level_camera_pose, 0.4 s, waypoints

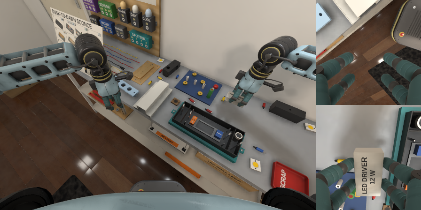R 337 436 340, 0 100 2, -54 2 -84, 34, tips 19 -25 131, 19 26 131, -19 25 131, -19 -25 131. L -170 416 310, 0 100 4, 29 4 -95, 42, tips 18 29 131, 19 -29 131, -19 -29 131, -19 29 131. Base. Head 0 55. Camera 1366, 0 82 57, 100 0 0
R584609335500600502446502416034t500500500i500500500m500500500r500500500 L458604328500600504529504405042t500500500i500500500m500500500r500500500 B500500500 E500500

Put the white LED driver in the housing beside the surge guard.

R559609317499600501443500418019t500512496i500480493m500479492r500520493 L457604328500600504529504405042r500499500
